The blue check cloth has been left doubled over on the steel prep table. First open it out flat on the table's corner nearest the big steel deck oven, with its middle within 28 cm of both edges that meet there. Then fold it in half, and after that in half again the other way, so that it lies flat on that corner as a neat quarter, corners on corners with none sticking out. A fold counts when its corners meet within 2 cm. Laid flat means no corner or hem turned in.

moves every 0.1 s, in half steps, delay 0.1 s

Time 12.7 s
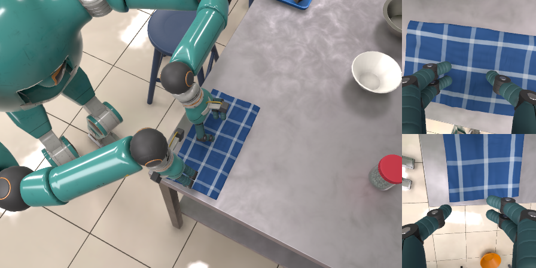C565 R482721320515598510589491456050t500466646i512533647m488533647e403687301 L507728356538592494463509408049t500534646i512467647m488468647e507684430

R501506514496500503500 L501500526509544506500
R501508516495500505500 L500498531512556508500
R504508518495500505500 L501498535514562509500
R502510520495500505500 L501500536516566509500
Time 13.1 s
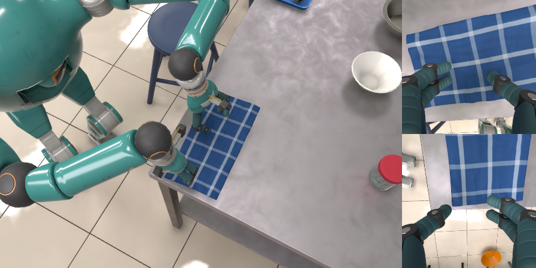C565 R482723323511599507589493456050t500466646i512533647m488533647e405687304 L507728363529595489428514432049t500534646i512467647m488467647e507682442

R502510518495500507500 L501498536516566509500
R502508518497500507500 L501498535517566511500
R502508520497500505500 L501500536517568511500
R502510518495500505500 L501500535516568509500
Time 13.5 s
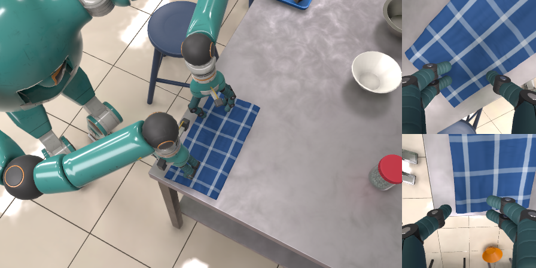C565 R482724327507600505590495456050t500466646i512533647m488533647e408687307 L507728370517598489405513471049t500534646i512467647m488467647e506680449

R502510520495500505500 L501498535516566509500
R504510518495500505500 L501498535514564509500e493488518
R503508516495500505500 L500500531514560509500e495490517
R501506514497500505500 L500500522512548508500
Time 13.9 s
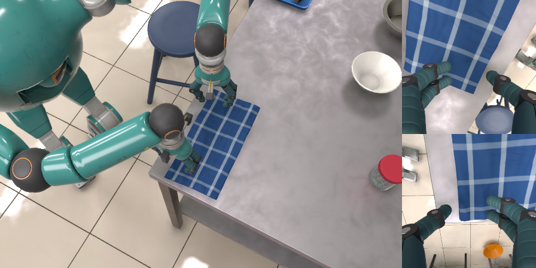C565 R483727331503600501590497456050t500466646i512533647m488533647e411687311 L506727378506600494402507521049t500534646i512467647m488467647e504678455

R502504510 L501500516509534504500
R501504506 L500500510505520503500
L499500506502510502500
L501500504502504500500
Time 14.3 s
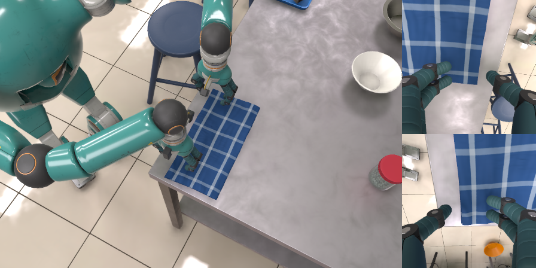C565 R483727333502600500590498456050t500466646i512533647m488533647e412686314 L506727381501600499409501542049t500534646i512467647m488467647e504678456

R500500500
hold
hold
R503512495498498500500 L499514494
R504522489498496498500 L498526490498498498500
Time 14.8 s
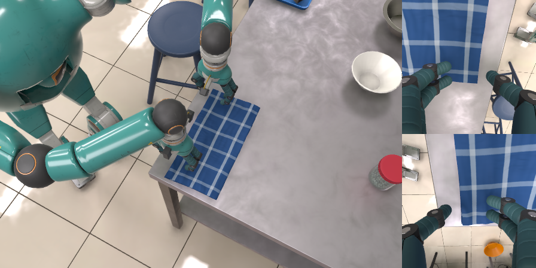C565 R483727333502600500590498456050t500466646i512533647m488533647e412687314 L506727382501600500410502543049t500534646i512467647m488467647e504678456

R504524489 L498528492
R503518493500498500500 L499522494500498498500
R502516498500498500500 L500518498
R500514498 L502516500
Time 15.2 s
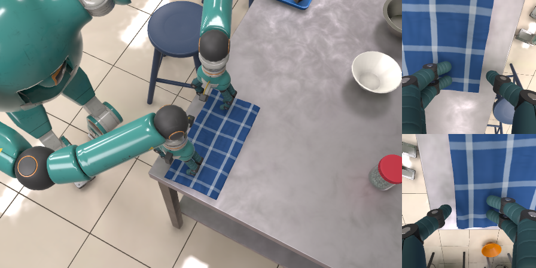C565 R484732331502600499591498458050t500466646i512533647m488533647e412689313 L506733380503600499409503542049t500534646i512467647m488467647e504680455

R500514498 L502514500
R500512500 L500512500
R500512500 L500510500
hold
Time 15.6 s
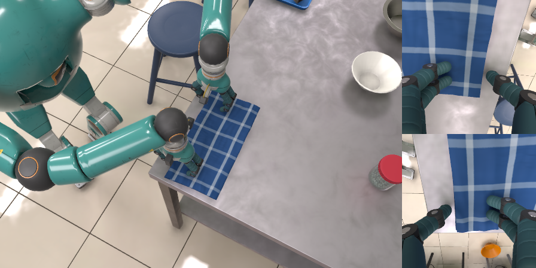C565 R484734331503600499591497459050t500466645i512533647m488533647e411690313 L506735380503600499409503542049t500533645i512467647m488467647e504681455

hold
R506506499504500509500 L502502498504500507500t500502501
R507500496508500519500 L504498497507500515500
R504500499505500515500 L504498499504500511500t500501500
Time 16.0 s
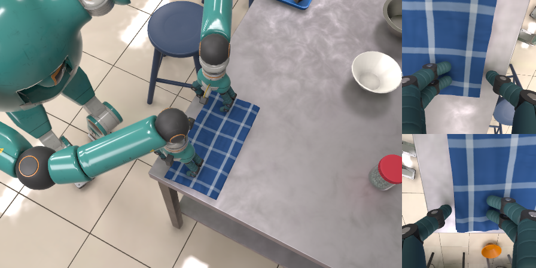C565 R484733331498600501591502459049t500466646i512532646m488532646e414688318 L506735380499600501409499542050t500534646i512467647m488467647e505681453

R500502500 Lm500499500
L498502500500500502500t500499500
hold
Rt500505500i500497500m500496500 Lt500496500i500504500m500504500
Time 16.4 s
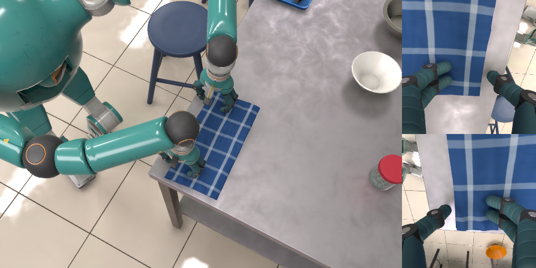C565 R484733331494600503591507459050t500466646i512532646m488532646e415688319 L506734380495600502409495542050t500534646i512467647m488467646e505681453

R502504500500500500500t500508500i500493500m500493500 L502504500t500489500i500511500m500511500
R504504499500500498500t500504499i500497500m500497500 L504504499500500498500t500496499i500503500m500503500
R504504499t500503500i500498500m500498500 L504504497t500497500i500502500m500502500
R504504499t500505500i500496500m500495500 L504504497t500499500i500501500m500500501
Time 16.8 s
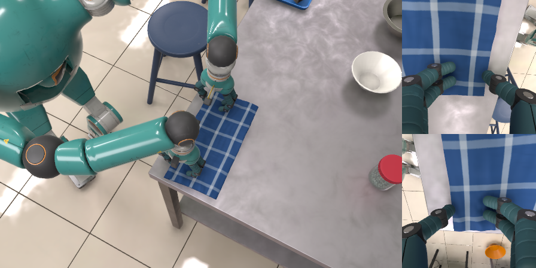C565 R485733330495600502591506459039t500471645i512528646m488528646e415688319 L507735379496600501409496542037t500528645i512473647m488473646e505681453

R506504499 L505502497502500502500t500494499i500504500m500503500
R507504496t500504500i500496500 L508502498t500497500i500503500
R505502497502500502500i500499500m500499500 L508502498500500502500t500498500i500501500
R504502499t500506498i500497499m500497499 L506502499t500495499i500504500m500504500
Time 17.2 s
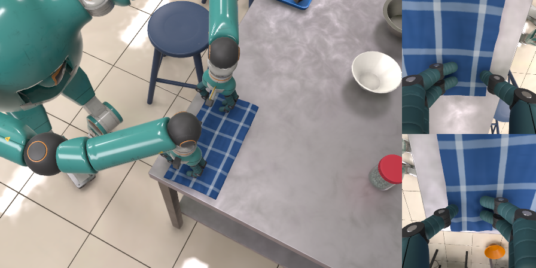C565 R486733330495600502591506459029t500476645i512523646m488523646e416687321 L508735379496600502409495542031t500524645i512476646m488477646e505682452

R504502499500500502500t500510497i500494499m500494499 Lt500491498i500506499m500506499
R502502500 Lt500490497i500507498m500507498
Rt500496501i500502501m500501501 L500502500t500503501i500499501m500498501
Ri500504502m500504502
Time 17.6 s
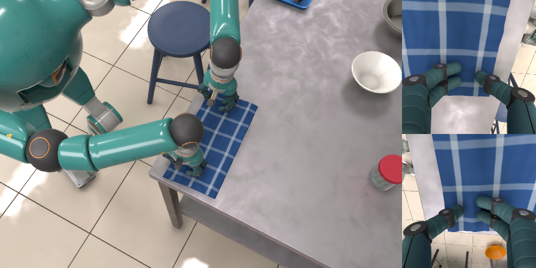C565 R487734330494600503591507459016t500485643i512518645m488518645e416687322 L509735379495600502409495542016t500516643i512482645m488482645e505682452

Rt500493502i500505502m500505502
Ri500504502m500505502 Li500497501
Ri500504501 Li500497501m500497501
R500502500m500504501
Li500497501m500496501
hold
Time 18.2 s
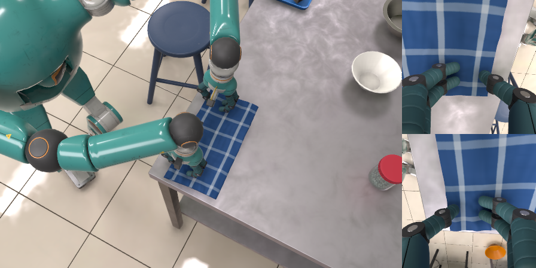C565 R486733330494600503591507459028t500477645i512522647m488522647e416687322 L508735379495600502409495542026t500523645i512479646m488479646e505682452

Ri500502501 L500502500i500497501
Rt500498501i500504501m500504501 Lt500502500i500495500m500495501
R502502500500500498500t500489500i500514500m500514500 L502502500t500510500i500486500m500486500
R502502500497500495500t500481500i500525499m500525499 L504500499503500504500t500518500i500476499m500475499
R500502500t500481500i500529498m500529498 Lt500519500i500471498m500470498
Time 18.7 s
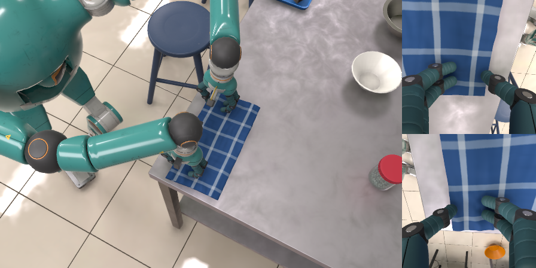C565 R487733330495600502591505459041t500471646i512529647m488529647e416687322 L509734379495600502409495542040t500528645i512471647m488472647e505682452

R498502498500500498500t500487500i500524498m500524497 L502502500500500500500i500476498m500475498
Ri500516498m500516497 Lt500507500i500484498m500483498
Ri500501500m500499500
Ri500491501m500490502 Li500501500m500498500
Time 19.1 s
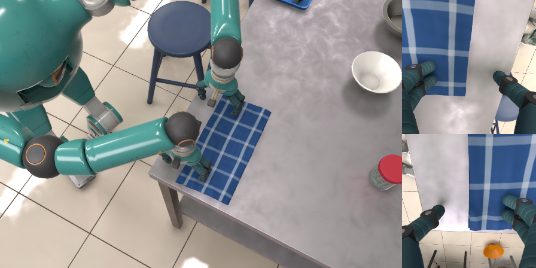C565 R486733329497600501591503458084t500456646i512556645m488556644e415688319 L509735379495600503409494542083t500544646i512444645m488444645e505682452

Ri500488502m500488502 Li500510502m500503501
R500500502500500498500i500491501 L500500500500500498500i500512502m500506502
Ri500494501 Li500512502m500508502
Ri500496500 Li500510501m500508501
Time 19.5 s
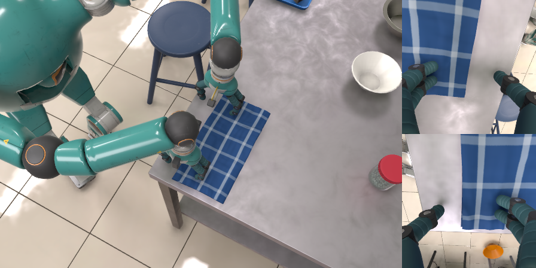C565 R486733330498600501591502458073t500455646i512546647m488545646e415688319 L509734379496600502409495542079t500545646i512451646m488447646e505682452

Ri500496500 Li500508501m500507501
L498502500500500500500m500506501
Li500504500m500505500
Ri500499500 L500502500500500500500
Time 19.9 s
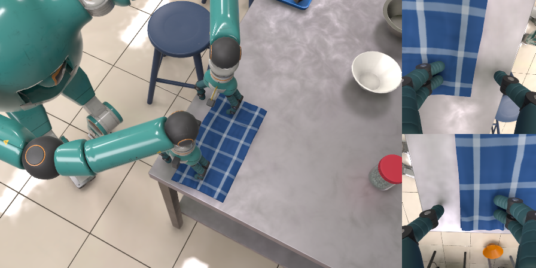C565 R486733330498600501591502458071t500455646i512543647m488544646e415688319 L509734379496600502409496542071t500545646i512458647m488455647e505682452

hold
Li500501500
L500502500500500500500i500499500
R500502500500500498500i500501500 L500502500500500498500
Li500498500
R500504498500500498500 L500504500500500498500i500498500
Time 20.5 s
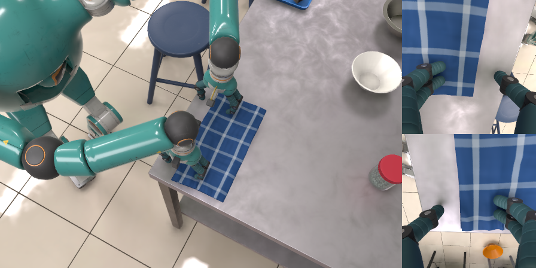C565 R486733330499600501591502459071t500455646i512543647m488544646e414688318 L509735379497600502409497542070t500545646i512459647m488457646e505682452

R500506500 L500506500i500498500m500500501
Li500497500
R500504500500500500500i500501500 Li500497500
Li500497500m500499500
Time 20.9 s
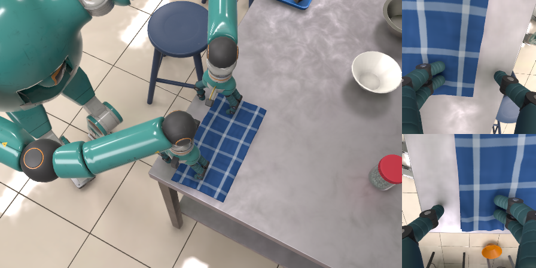C565 R486734330500600500591500459072t500455646i512543647m488544646e414689317 L509735379498600501409498542071t500545646i512458646m488457647e505682453

Li500497500
Ri500501500
R500496500 L500498500
R500486500 L500486500
R507482496 L505482497
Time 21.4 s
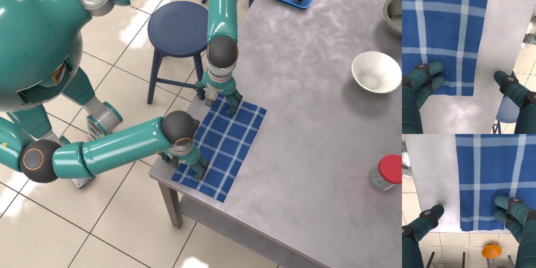C565 R486733330500600500591500459072t500455646i512544646m488544646e414689317 L509735379498600501409498542072t500545646i512456646m488456647e505682453

R515486493 L513486493i500501500
R523494491 L523492491498500500500
R528500488 L526498489498500498500
R521506492498500500500 L519506492
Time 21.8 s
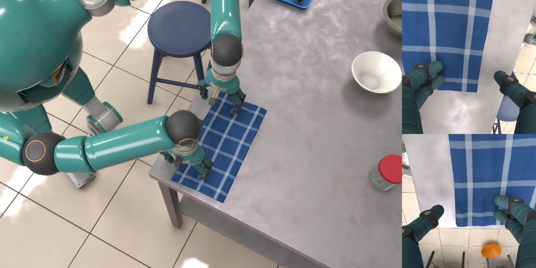C565 R489731328500600501591501459072t500455646i512544646m488544646e416685321 L511732378498600501409498542072t500545646i512455646m488456647e505681451

R507514496 L507512496
R502516500500500500500 L502514500
R500514500 L500514500
R500508500 L500510500
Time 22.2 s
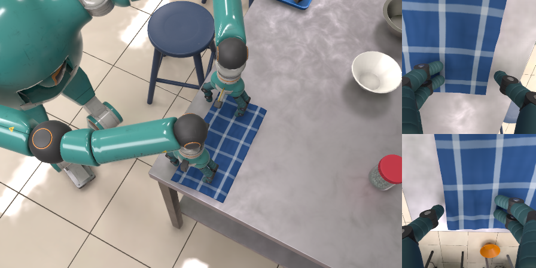C565 R492733327499600500591501459072t500455646i512544646m488544646e418685327 L514734376498600500409498542072t500545646i512456646m488456647e506683450

hold
hold
hold
R502504500t500501500i500498500m500498500 L504502499t500499500i500502500m500502500
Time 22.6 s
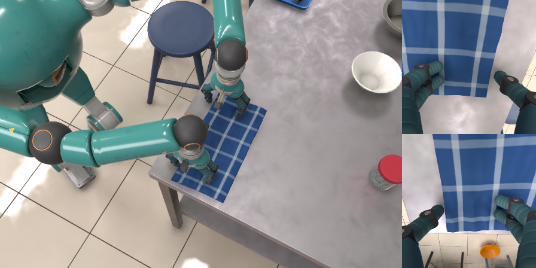C565 R492734327500600500591500459072t500455646i512544646m488544646e418685326 L514735376499600500409499542072t500545646i512456646m488456647e506683450

R504504497t500510500i500495500m500495500 L506502499t500490500i500510500m500505500
R505504497i500495500m500495500 L508502498i500505500m500505500
R506504499t500505500i500495501m500495501 L506502499t500495500i500505500m500505500
R504504497t500503500i500495501m500495501 L505502497t500497500i500505500m500505500
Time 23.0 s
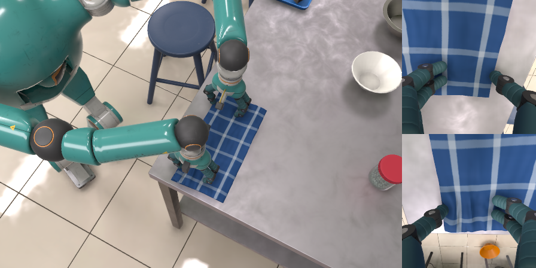C565 R493734327500600500591500458060t500463646i512540646m488540646e419685328 L515735376499600500409499542059t500537646i512461646m488461646e506683450

R504504497i500495500m500495500 L505502497t500499500i500501500m500501500
R504506497t500504500i500498500m500498500 L505502497t500495499i500503500m500503500
R504506497t500508498i500495499m500495499 Lt500490498i500505499m500506499
Rt500512498i500493499m500493499 L502502500t500488498i500508499m500508499
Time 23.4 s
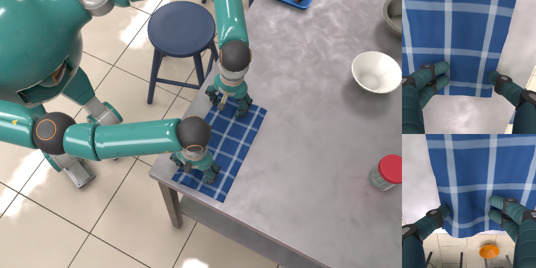C565 R494734326500600500591500459053t500465646i512536646m488536646e420684331 L516735376499600500409499542053t500534645i512464646m488464646e506683449

Rt500509498 L502502500
Rt500504500 Lt500496500m500504500
Ri500497501m500497501 Li500503501
Lt500511501i500494501m500495501
Ri500499501m500499501 Lt500511501i500493501m500493501
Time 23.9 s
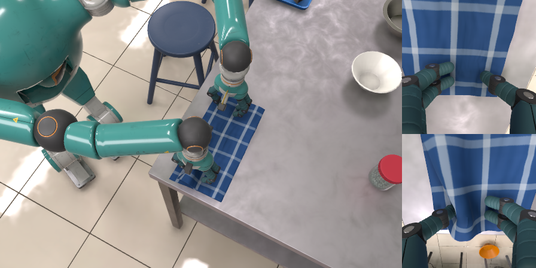C565 R494734326500600500591500459038t500475644i512530645m488530646e420684333 L516735376499600500409499542036t500524644i512472646m488471645e506683449

Rm500499500 Lt500509501i500492501m500493501
Li500494501m500494501
hold
hold
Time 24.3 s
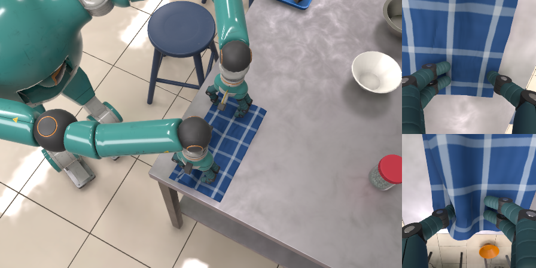C565 R494734326500600500591500459037t500474644i512529646m488528646e420683333 L516735375499600500409499542053t500535645i512465647m488464647e506683449

Rt500499501m500500501
L502498500t500508500i500490500m500491500
L500486500t500510500i500486499m500487500
L498480500i500489499m500490500
R498504500 L492484500i500498499m500498499
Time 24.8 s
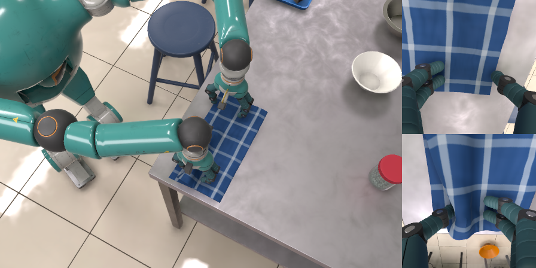C565 R494734326500600500591500459038t500473645i512529646m488528646e420683333 L516733376499600501409498542070t500542645i512455647m488455647e506683449

L487492498i500502500m500502499
L485498497i500503500m500503500
L487504498500500498500
L494510499
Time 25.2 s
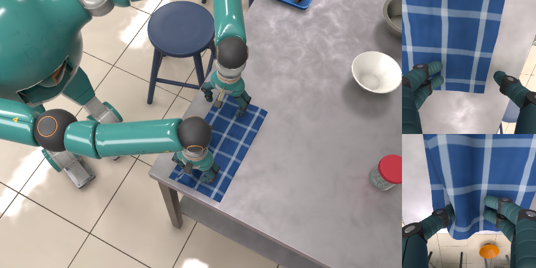C565 R494734326500600500591500459038t500473645i512529646m488528647e420683333 L513731375499600500409499542072t500545645i512455646m488455646e506682449

L500514500
L500516498
L500514498
L500508500
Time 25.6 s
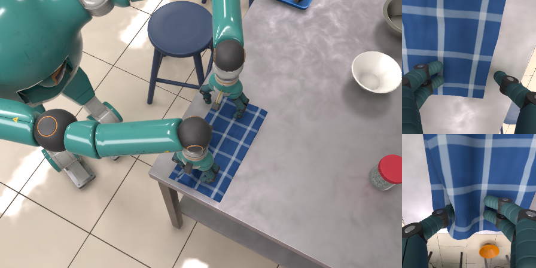C565 R494734326500600500591500459038t500473645i512529646m488528647e420683333 L513734375500600500409499542072t500545645i512455646m488456647e506683449

hold
L500502500
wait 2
L504504499t500498500i500503500m500502500
L505504497t500489500i500511500m500511500
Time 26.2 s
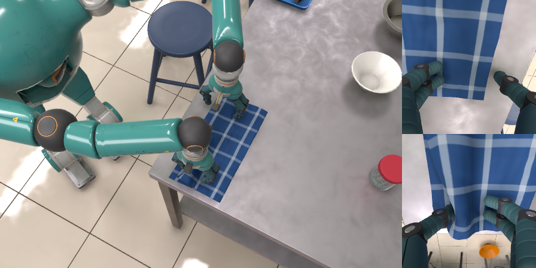C565 R494734326500600500591500459038t500473645i512529646m488528647e420683333 L513735375500600500409500542071t500545645i512456646m488456647e506683449

L507504496t500497500i500503500m500502500
L505504497500500502500t500494500i500505500m500505500
L505504497t500496500i500505500m500505500
L505504497
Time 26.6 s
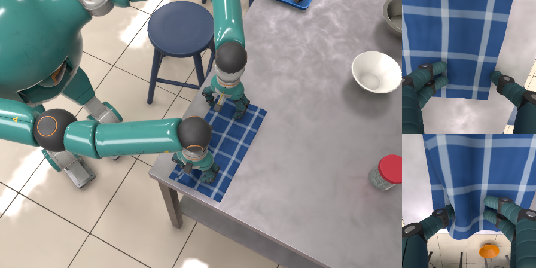C565 R494734326500600500591500459038t500473645i512529646m488528647e420683333 L514735375499600500409500542059t500538645i512462646m488462646e506684449

L506504499t500499500i500501500m500501500
L506504499t500495499i500504500m500504500
Lt500491499i500506500m500506500
L502504500t500489498i500508499m500507499
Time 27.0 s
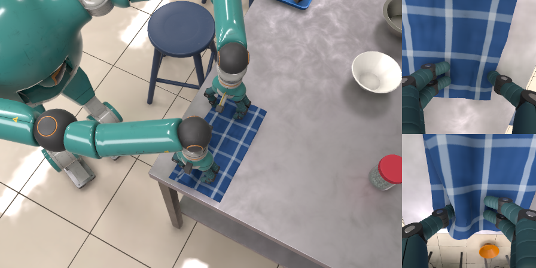C565 R494734326500600500591500459038t500473645i512529646m488528647e420683333 L515735374499600500409499542050t500534645i512466646m488467646e506684448

Lm500507499
Lt500496500i500505500m500505500
Lt500499501
Lt500501501m500501501
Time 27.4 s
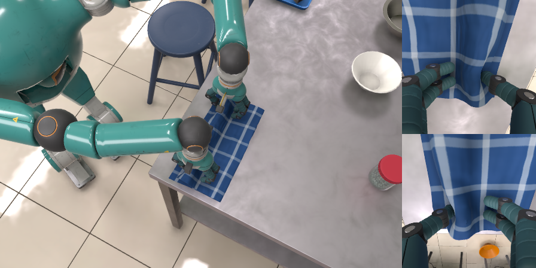C565 R494734326500600500591500459038t500473645i512529646m488528647e420683333 L515735374499600500409499542034t500525644i512473645m488474645e506684448

Rt500501500i500499500m500499500 Lt500499500i500502500m500502500
Rt500505499i500496500m500497499 Lt500495499i500505500m500504500
Rt500508498i500494499m500494499 Lt500492498i500507499m500506499
Rt500510497i500492498m500492498 L498502502i500507499m500506499
Rt500508498i500493499m500493499 Lt500494499i500506499m500505499
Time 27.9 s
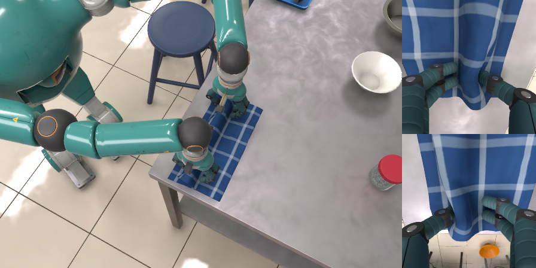C565 R494734326500600500591500459026t500480644i512523645m488523645e420683333 L515735374499600500409499542022t500519643i512479645m488479645e506684448

R498502502t500506498i500494499m500494499 Lt500495500i500505500m500505500
R496500503t500504500i500496500m500496500 Lt500496500i500504500
Rt500504500i500496500m500496500 L498500500t500496500i500504500m500504500
Rm500497500 Lt500496499i500504499m500504499
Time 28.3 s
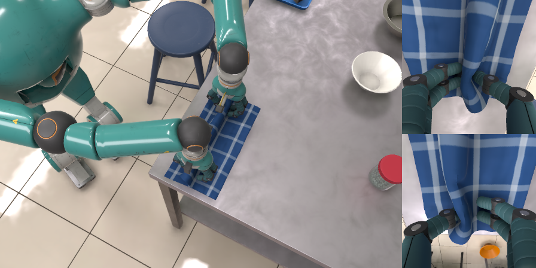C565 R494734326499600500591501459015t500486642i512518645m488518645e420684332 L515735374499600500409499542013t500514643i512483645m488484645e506684448

R498500500t500503500i500496500m500496500 L498500500t500496499i500504499m500504499
Rt500503500i500496500 L498500500i500504500m500504500
R498500500t500503500m500497500 Lt500498500i500503500
R498498500t500504499i500497499m500497499 L498498500t500498500i500503500m500503500
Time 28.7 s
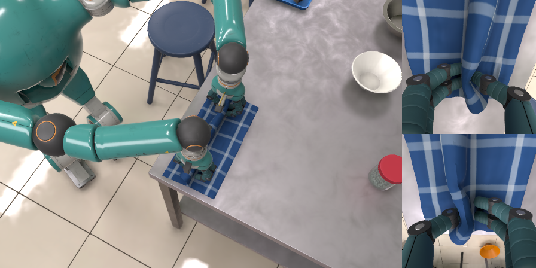C565 R493734327499600500591501458006t500490643i512514645m488514645e419684330 L515735374499600500409499542005t500510642i512488645m488488644e506684448

R496498501i500497499m500496499 L498498502t500497500i500503500m500503500
Rt500503500i500497500 L498498500i500503500
R498500500t500502500 L498498500t500497500i500503500m500503500
R498498500t500502500i500498500m500498500 L498498500t500497500
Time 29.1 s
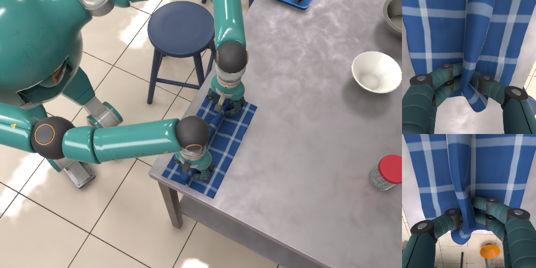C565 R493734327499600500591501459000t500493642i512511644m488511644e419685329 L514735375499600500409499542000t500507642i512490645m488491644e506684449

R498496500t500503499i500497499m500497500 L498498500i500503499m500503499
R498496500 L498498500t500497499i500503499m500503499
Ri500497500 L498498502i500504499
R498498500m500497500 L498498502t500497499m500503499
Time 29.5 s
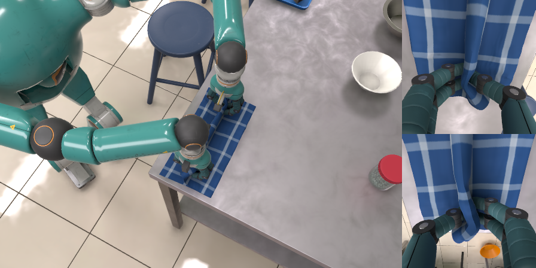C565 R492733327499600500591501458000t500494642i512509644m488510644e419685328 L514734375499600500409499542000t500506642i512492644m488492644e506684449

L498498500
R498500500t500503499 L498500500
R498500502t500504499i500497499m500497499 L498500500m500503499
R498500502 L498500500
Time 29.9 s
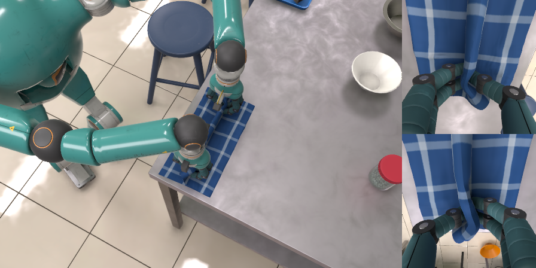C565 R492733327499600500591501459000t500494643i512509645m488509645e418685327 L513734375499600500409499542000t500506643i512492645m488492644e506683449

R498496500 L498494500
R500488500500500498500t500504499m500496499 L500488500500500498500
R504476499496500493500i500496499 L504478499496500491500
R505468497493500487500 L505468497493500485500
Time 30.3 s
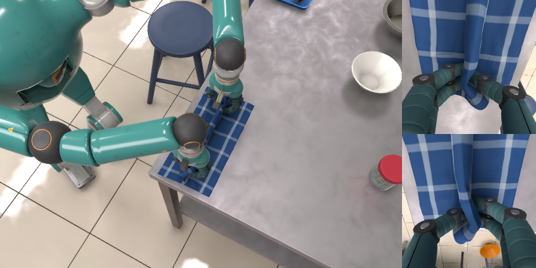C565 R492731327501600500591499459000t500495643i512509645m488509645e418685326 L513732375500600500409500542000t500506643i512492645m488493644e506683449

R507462496492500481500t500505498 L507460496492500483500
R509458496492500479500m500495498 L509458496492500481500
R509462496492500483500i500495498 L509462496492500483500
R507470496495500487500e488484480 L507470496493500485500
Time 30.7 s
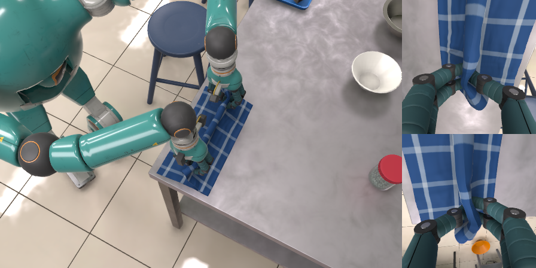C565 R494721326515599493590483459000t500495643i512509645m488509646e414682318 L516723374515599493410517541000t500506643i512492645m488493644e505679452

R504484497496500493500 L506484499
hold
R500500502500500500500 L500500500
hold
R500500500
